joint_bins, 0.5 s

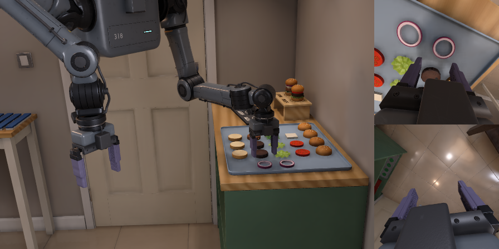R joints -46 123 10 122 -44 0 138, 353 -402 1045, 0 0 -100, 0 -100 0, 94. L joints 7 3 -12 91 28 -99 -56, 465 223 903, 0 1 -100, -64 -77 -1, 66. Torso joints 584. Base. Camera 1095 -907 1460, -62 71 -33, 76 64 -6

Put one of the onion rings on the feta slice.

128 128 128 128 128 128 128 255 141 121 121 110 127 133 136 178 128 128 128 128
